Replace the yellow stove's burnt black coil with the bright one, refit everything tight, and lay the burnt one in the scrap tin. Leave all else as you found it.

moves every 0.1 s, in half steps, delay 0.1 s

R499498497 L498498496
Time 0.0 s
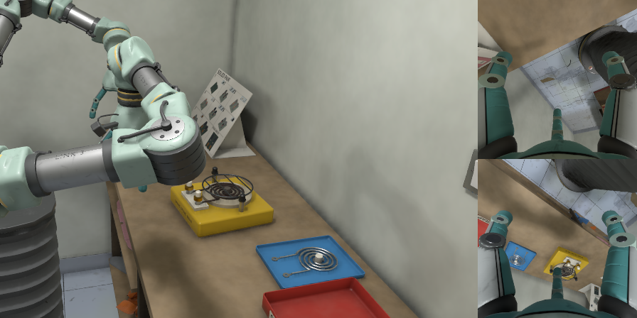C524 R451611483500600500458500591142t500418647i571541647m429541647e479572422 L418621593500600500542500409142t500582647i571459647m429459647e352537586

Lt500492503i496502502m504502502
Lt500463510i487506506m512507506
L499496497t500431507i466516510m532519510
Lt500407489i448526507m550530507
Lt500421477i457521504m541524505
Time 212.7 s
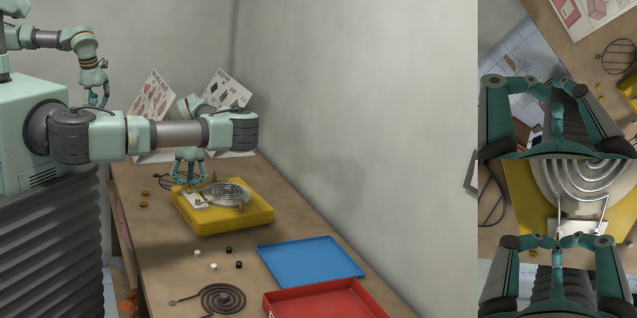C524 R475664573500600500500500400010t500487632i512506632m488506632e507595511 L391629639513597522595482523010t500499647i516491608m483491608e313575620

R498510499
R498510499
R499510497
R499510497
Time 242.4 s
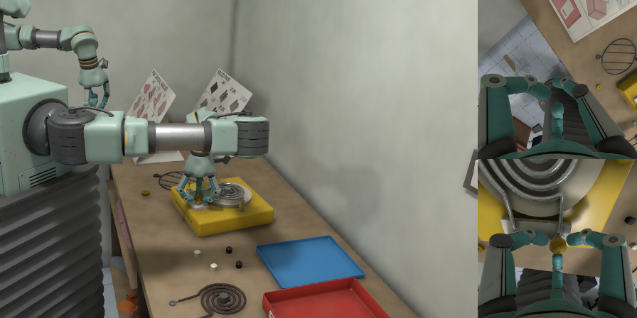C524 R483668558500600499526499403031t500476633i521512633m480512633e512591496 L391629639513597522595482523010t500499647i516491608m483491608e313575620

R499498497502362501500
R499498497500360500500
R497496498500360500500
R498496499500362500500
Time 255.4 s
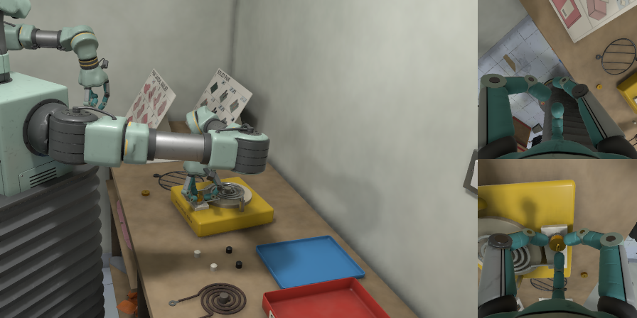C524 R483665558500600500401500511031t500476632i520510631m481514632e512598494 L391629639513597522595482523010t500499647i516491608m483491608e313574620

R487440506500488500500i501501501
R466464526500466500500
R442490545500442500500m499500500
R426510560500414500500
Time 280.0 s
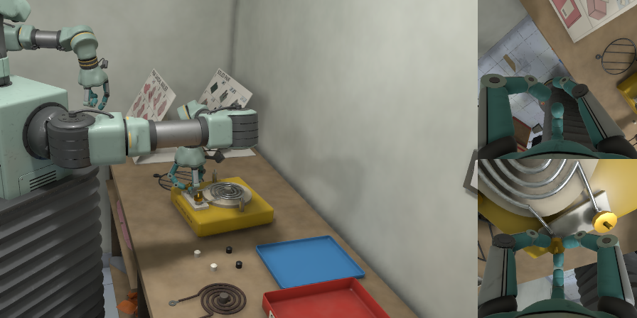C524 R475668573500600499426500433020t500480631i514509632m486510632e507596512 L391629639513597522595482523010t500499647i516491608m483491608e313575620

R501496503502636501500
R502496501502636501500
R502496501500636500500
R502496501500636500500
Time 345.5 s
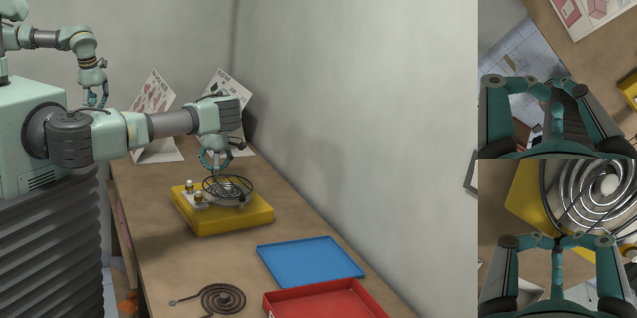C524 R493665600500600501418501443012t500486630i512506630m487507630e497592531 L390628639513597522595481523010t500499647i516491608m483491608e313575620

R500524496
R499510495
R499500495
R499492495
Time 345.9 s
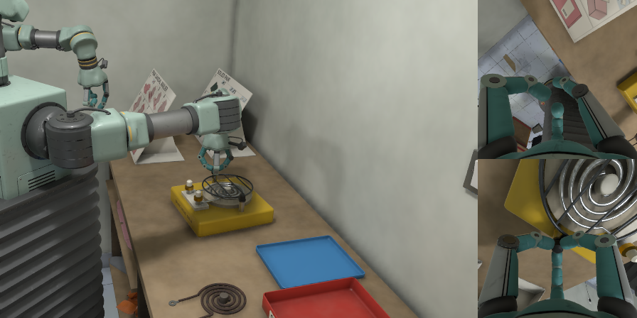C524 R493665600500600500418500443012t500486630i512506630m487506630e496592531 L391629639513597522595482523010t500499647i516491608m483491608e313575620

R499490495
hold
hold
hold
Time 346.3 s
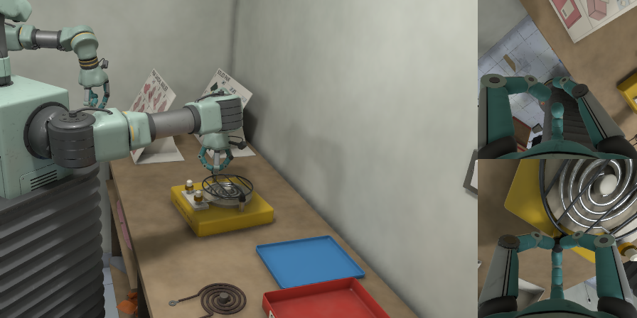C524 R493665600500600500418500443011t500486631i512506631m488506631e497591530 L391629639513597522595482524010t500499647i516491608m483491608e313575620

hold
Rt500513491i482491485m518490485
R500490496t500505497i493496496m507496496
R500488496t500499500i501500500m499500500
R499488497t500498500i502501500m498501500
R499488497t500497499i503502499m498502499
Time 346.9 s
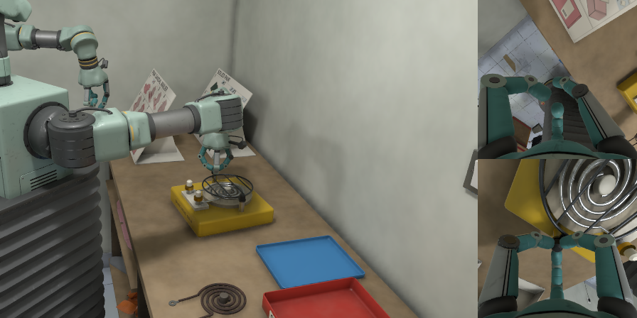C524 R493664600500600500418500443014t500485632i513506632m486506633e497591530 L391628639513597522595482523010t500499647i516491608m483491608e313575620

R498484496t500496499i504502499m498502499
R498466492500498500500t500493501i506504501m495504500
R501450482500496500500
R505450449502492501500
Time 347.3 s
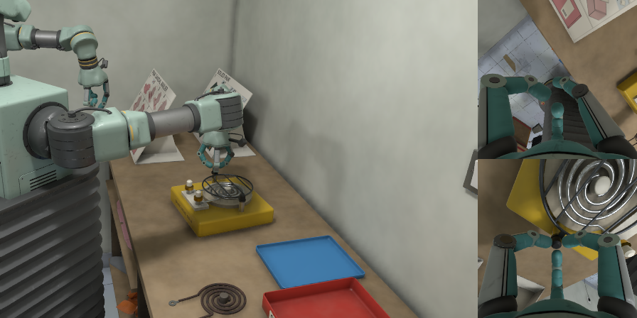C524 R493660599500600500418500443024t500480632i517509631m483509632e497587529 L391628639513597522595482523010t500499647i516491608m483491608e313575620

R509468412500486500500i502502501
R512490383500482500500
R513506375500480500500
R513516375499478502500e542500392
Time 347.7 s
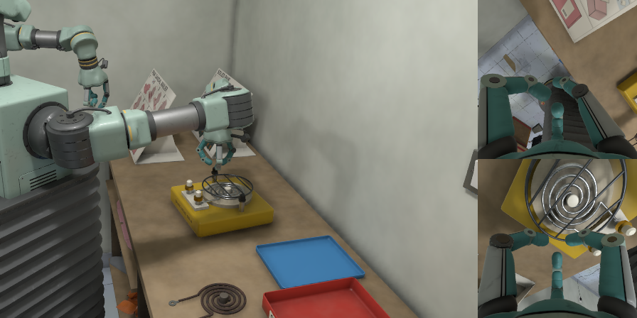C524 R495655584501600500424501435030t500477632i520511633m480511632e506584512 L391628639513597522595482523010t500499647i516491608m483491608e313575620

R510518375499474502500
R512516376499472502500
R510516375500472500500
R512516376500472500500
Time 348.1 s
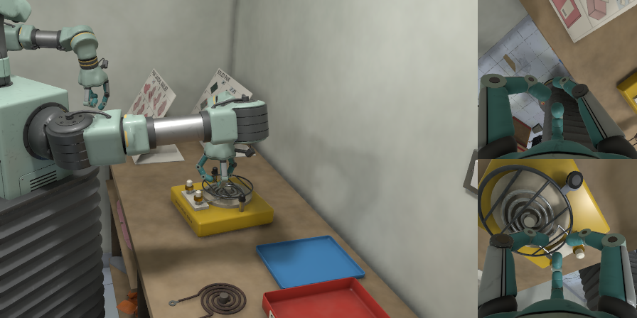C524 R497659561500600500435500424030t500477632i520511633m480511632e512585490 L391629639513597522595482523010t500499647i516491608m483491608e313575620

R510516375498470499500
R510518375497470501500
R512516376498470499500
R512518376500470500500
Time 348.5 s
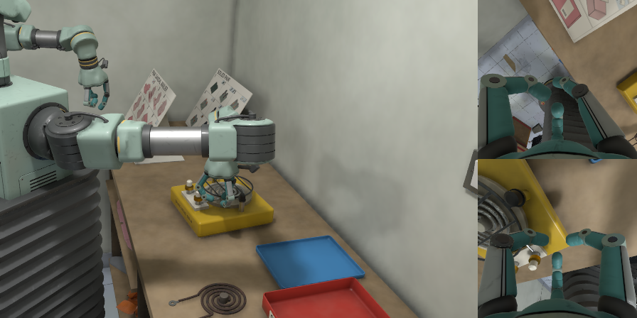C524 R500662538500600500451500413030t500477632i520511633m480511632e513588467 L391628639513597522595482523010t500499647i516491608m483491608e313575620

R510516375500470500500
R510516375499470502500
R510516375498472499500
R512516376498472499500
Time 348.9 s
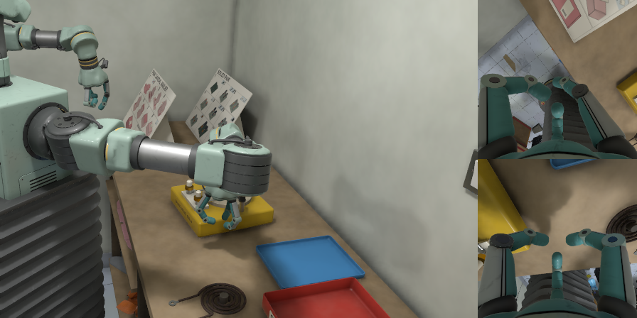C524 R502666515500600501468500405030t500477632i520511633m480511632e507595443 L391628639513597522595482523010t500499647i516491608m483491608e313575620

R511516378498474499500
R511516378498476499500e429542386
R509518377498478499500e420540393
R508520379500480500500e415530401
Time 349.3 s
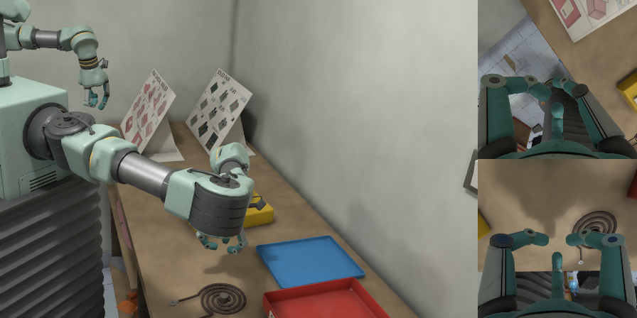C524 R504669492500600500484500401030t500477632i520511633m480511632e493603420 L391628639513597522595482523010t500499647i516491608m483491608e313575620

R508524386500482500500e418516415
R507534415498486499500e443512447
R505540449
R501528479498496499500
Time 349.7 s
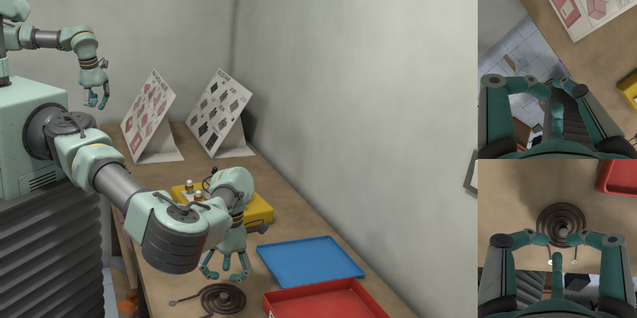C524 R506675473500600500494500400030t500477632i520511633m480511632e481606408 L391628639513597522595482523010t500499647i516491608m483491608e313575620

R499512495500498500500
hold
hold
hold
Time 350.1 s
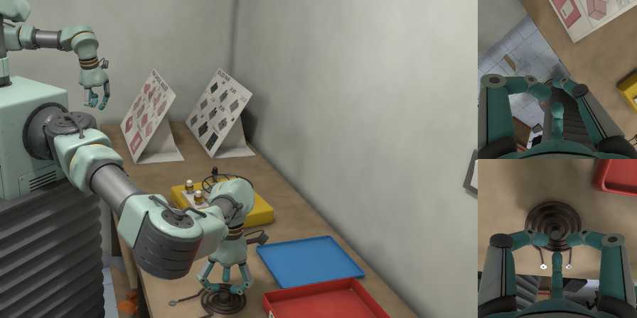C524 R506678472500600500496500400030t500477632i520511633m480511632e480606408 L391629639513597522595482523010t500499647i516491608m483491608e313575620

hold
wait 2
R499496502
hold
hold
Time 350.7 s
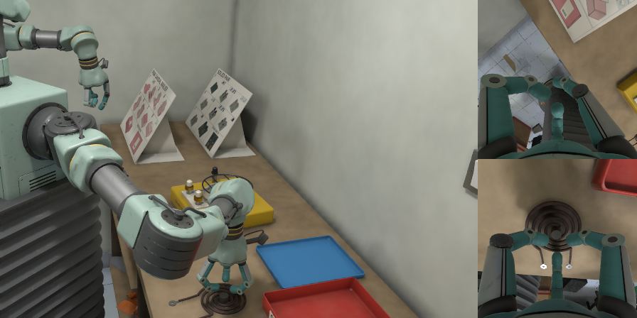C524 R506678472500600500496500400030t500477632i520511633m480511632e481606408 L391628639513597522595482523010t500499647i516491608m483491608e313575620

hold
R497518501
R496538502
R497548501
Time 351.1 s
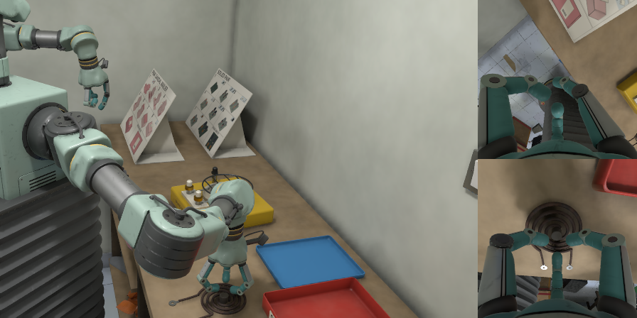C524 R506680473500600500496500400030t500477632i520511633m480511632e481606408 L391628639513597522595482523010t500499647i516491608m483491608e313575620

R497538501
R498522499
hold
hold
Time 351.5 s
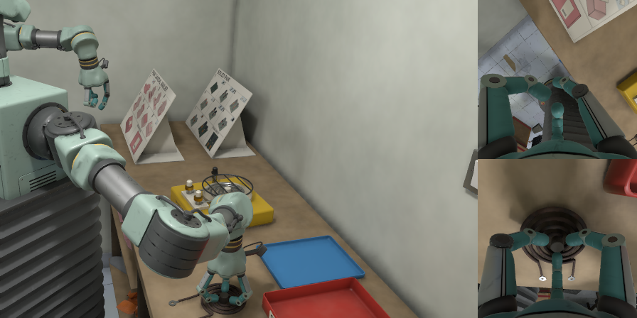C524 R506687473500600500496500400030t500477632i520511633m480511632e482607410 L391628639513597522595482523010t500499647i516491608m483491608e313575620

hold
Rt500505500i496498500m504498500
Rt500506500
Ri496497500m504498500
Rt500504500i496497500m504498500
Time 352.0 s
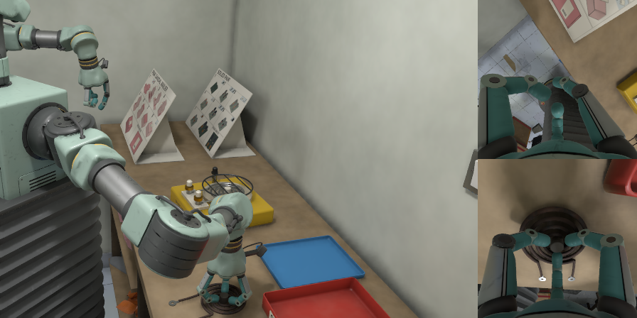C524 R506687473500600500496500400023t500482632i517510633m483510632e482607410 L391628639513597522595482523010t500499647i516491608m483491608e313575620

Rt500503500i496497500m504498500
Rt500499500i495498500m504498500
Rt500500499i499500499m501500499
Rt500505497i493496495m507496495
Rt500511493i487493489m513493489
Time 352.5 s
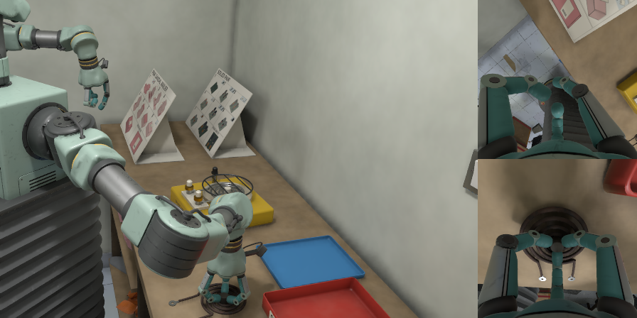C524 R506687473500600500496500400018t500483633i514508633m485508633e482607410 L391628639513597522595482523010t500499647i516491608m483491608e313575620

Rt500513492i483490486m517490487
R497492501i484491487
R498476499e498500499
R501456498e497498498
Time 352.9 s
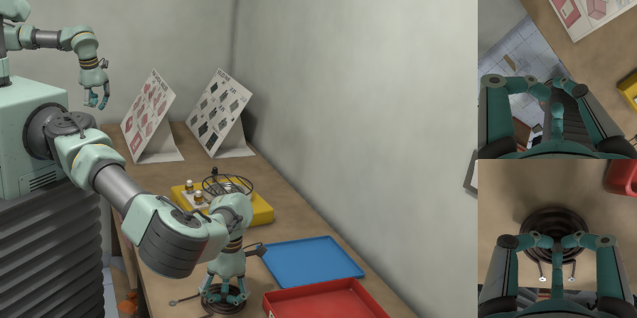C524 R506687473500600500496500400015t500485632i513507632m486508632e482607410 L391628639513597522595482523010t500499647i516491608m483491608e313575620

R515430495500502500500e498490499
R533414492500504500500e501484498
R561414488500504500500e512478507
R582428484500506500500e521476515
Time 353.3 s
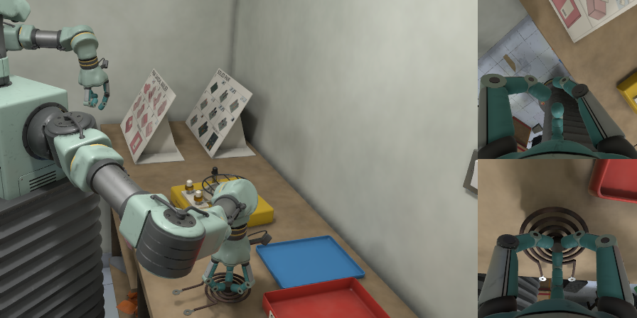C524 R509676472500600500495500400015t500485632i513507632m486508632e481606408 L391628639513597522595482523010t500499647i516491608m483491608e313575620

R599448483e531480526
R606464480500506500500e538482534
R611476479498506499500e540486538
R612484477498508499500e545486546
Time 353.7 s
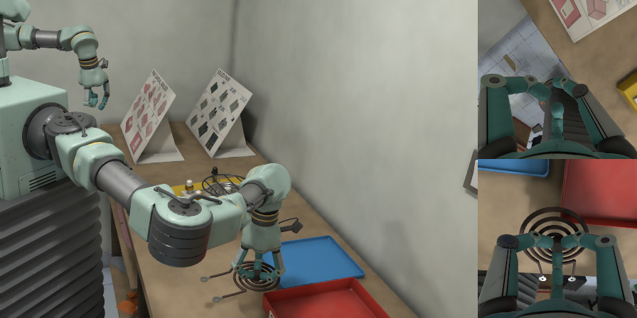C524 R529665469499600500491500400015t500485632i513507632m486508632e487601413 L391628639513597522595482523010t500499647i516491608m483491608e313575620

R611488479e548486552
R611490479499506497500e549486558
R613492480499506497500e551486566
R612494477499506497500
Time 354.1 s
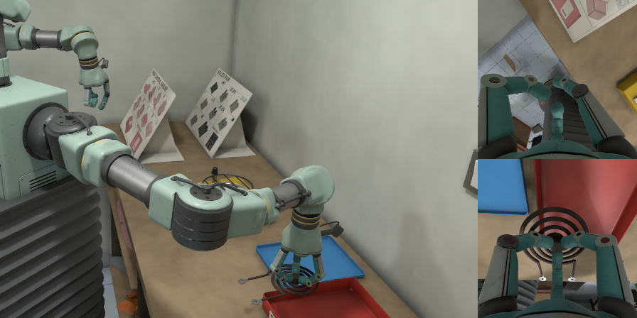C524 R550664465499600500487500401015t500485632i513507632m486508632e496599423 L391628639513597522595482523010t500499647i516491608m483491608e313575620

R606508480501506498500
R591526481
R562542486499504497500
R531546491
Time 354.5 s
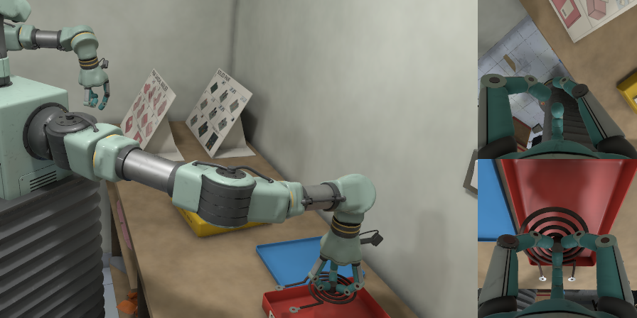C524 R569667461499600501484501401015t500485632i514507632m486508632e505596438 L391628639513597522595482523010t500499647i516491608m483491608e313575620

R508532495
hold
hold
hold
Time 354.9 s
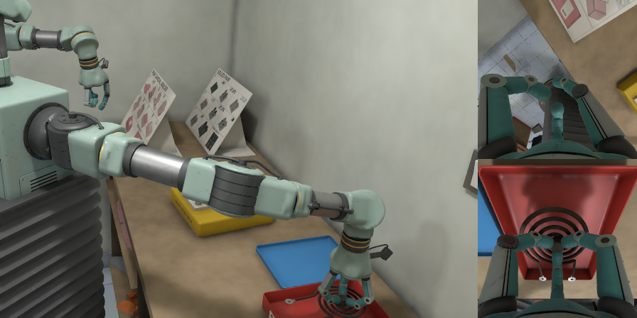C524 R572673460500600500483500401015t500485632i514507632m486508632e506597440 L391628639513597522595482523010t500499647i516491608m483491608e313575620

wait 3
R496496500
hold
hold
R496494500
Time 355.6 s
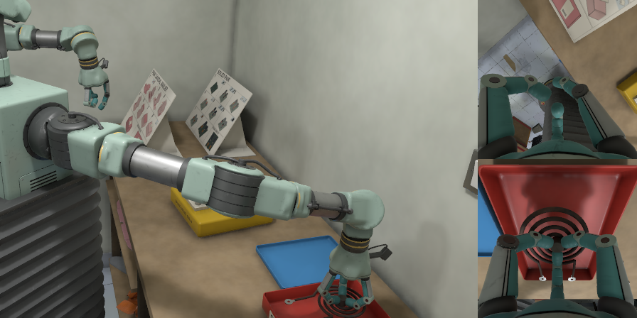C524 R572673461500600500483500401015t500485632i514507632m486508632e506597440 L391628639513597522595482523010t500499647i516491608m483491608e313575620

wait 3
R497516498
R498536499502500501500
R498552499
R497554501502500501500
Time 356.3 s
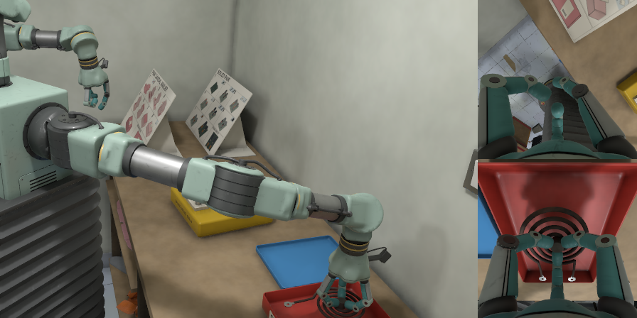C524 R572677461500600501483500401015t500485632i514507632m486508632e507598443 L391628639513597522595482523010t500499647i516491608m483491608e313575620

R496544500502500501500
R497530498
Rm515490487
hold
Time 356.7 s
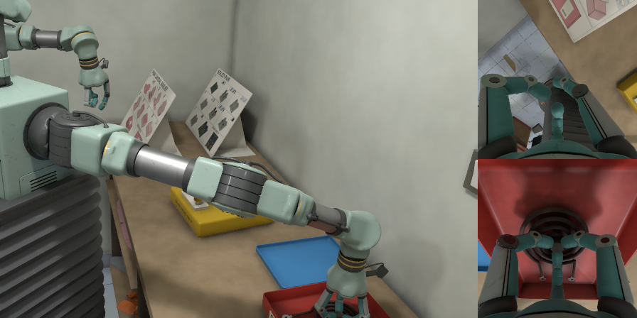C524 R572686461499600501483501402015t500485632i514507632m486508632e508600446 L391628639513597522595482523010t500499647i516491608m483491608e313575620

R496496500
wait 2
Rt500506496i492495494m508494494
Rt500500501i499500500m501500500
R497494498t500498500i501501500m499501500
R497492498t500497500i502501500m498502500
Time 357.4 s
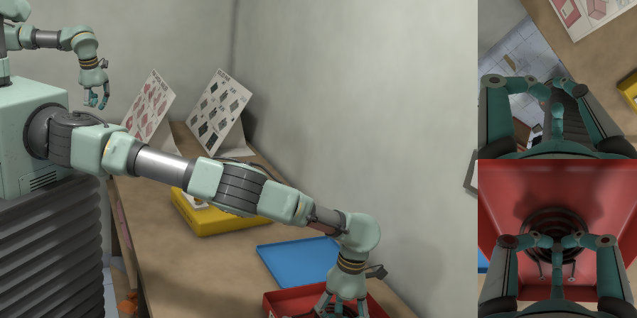C524 R572686461499600501483501401017t500483632i514508632m485508632e508600446 L391628639513597522595482523010t500499647i516491608m483491608e313575620

R497490501t500496500i503502500m497502500
R497484501t500492501i507504500m493504500
R497462501t500486502i514508503m486508503
R496438500t500485507i520511513m481511513
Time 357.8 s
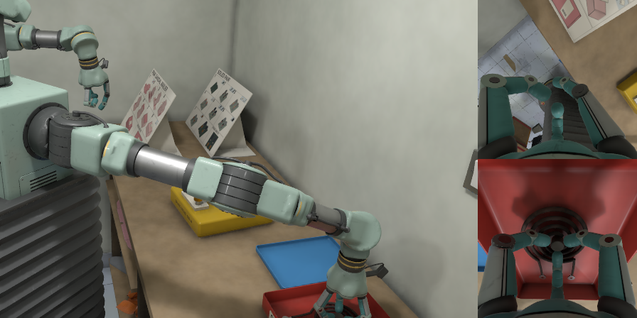C524 R572683461499600501483501401033t500475633i521512633m479512633e508599445 L391628639513597522595482523010t500499647i516491608m483491608e313575620

R496416500t500476513i522513513m477513514
R491404499t500474512i523514510m478513510
R474396505t500479507m484509504
R454392510
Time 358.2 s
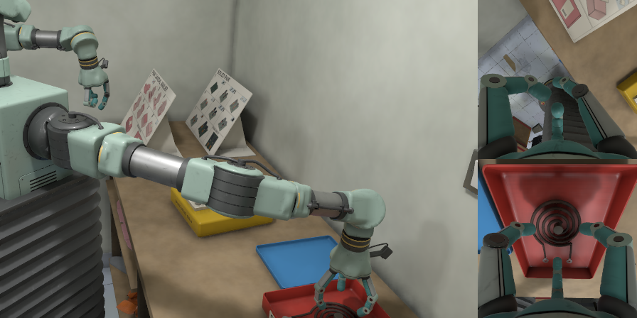C524 R570667461499600502483501401091t500447647i546527646m454527647e505596438 L391628639513597522595482523010t500499647i516491608m483491608e313575620

R440390510498500499500i504502500m496502500
R437392511t500498499
R445408509496500500500e482504472
R455430508497500501500e491502488
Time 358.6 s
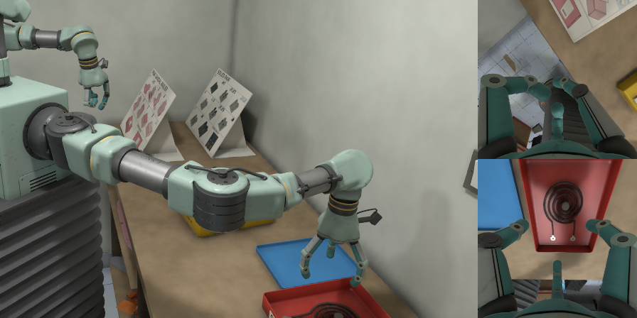C524 R560648463500600501483501401099t500442647i550529646m450529647e499596427 L391628639513597522595482523010t500499647i516491608m483491608e313575620

R474460505e497504498
R487480502
hold
hold
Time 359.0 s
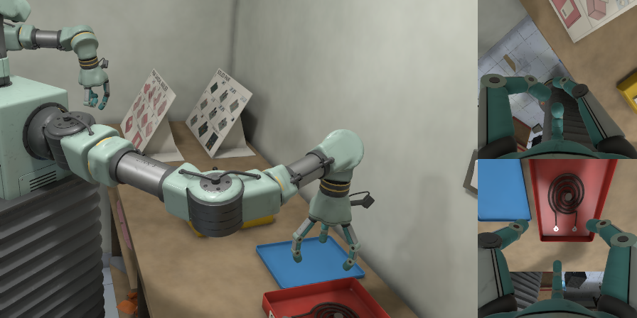C524 R557643464500600500483500401100t500442646i550529646m450529647e498597426 L391628639513597522595482523010t500499647i516491608m483491608e313575620

hold
hold
hold
hold
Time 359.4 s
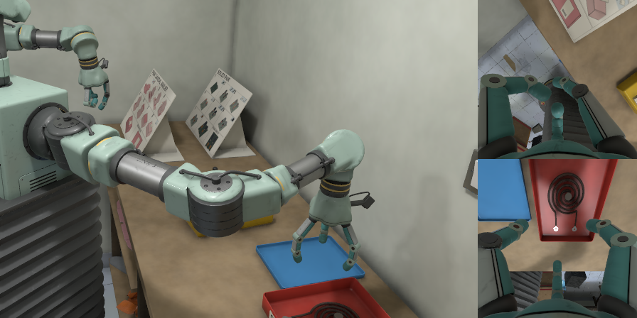C524 R557643464500600500483500401100t500442646i550529646m450529647e498597427 L391628639513597522595482523010t500499647i516491608m483491608e313575620

hold
hold
hold
hold
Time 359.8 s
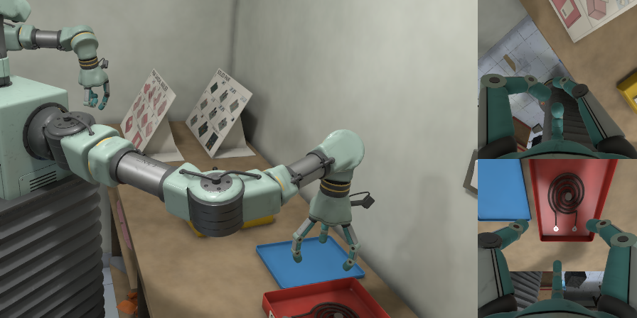C524 R557643464500600500483500401100t500442646i550529646m450529647e498597427 L391628639513597522595482523010t500499647i516491608m483491608e313575620

done
